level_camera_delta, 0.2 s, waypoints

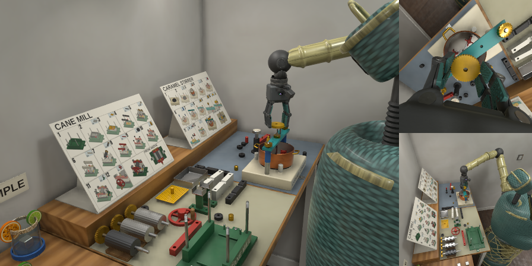R 290 413 1244, 0 100 -1, -99 0 -11, 55. Base. Camera 632, -1 34 94, 100 3 0

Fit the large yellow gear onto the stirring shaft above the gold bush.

R502503498500500500492
